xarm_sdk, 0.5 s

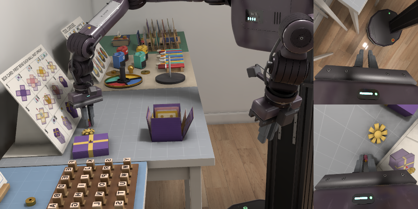R 500 -474 19, 0 -1 -100, 99 -14 0, 11. L 401 177 131, -16 -31 -94, -96 29 6, 12. Base. Camera 1161 619 568, -63 -69 -37, -72 69 -6
right.set_servo_cartesian([500.1, -474.4, 18.8, -179.8, 0.4, 81.9])
right.set_gripper_position(83)
left.set_servo_cartesian([401.0, 176.7, 131.0, 176.0, -20.2, -105.3])
left.set_gripper_position(96)
base.move(0.0, 0.0, 0.0)

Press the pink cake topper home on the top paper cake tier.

right.set_servo_cartesian([499.2, -471.6, 75.3, -179.8, 0.4, 81.9])
right.set_gripper_position(0)
left.set_servo_cartesian([401.0, 176.7, 131.0, 176.0, -20.1, -105.3])
base.move(0.0, 0.1, 0.0)
